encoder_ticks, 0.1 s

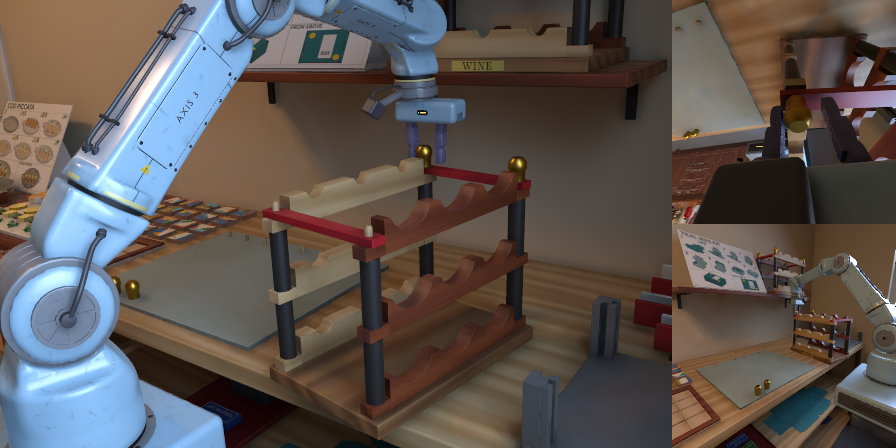R joints 18 36 13 72 -33 86 -30, 639 -104 272, 1 0 -100, 1 -100 0, 37. Torso joints 585. Camera -258 -655 492, 74 60 -30, 61 -79 -6
2251,2457,2201,2870,1670,3023,1709,37,585

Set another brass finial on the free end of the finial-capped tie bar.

2250,2455,2201,2867,1668,3029,1707,39,585
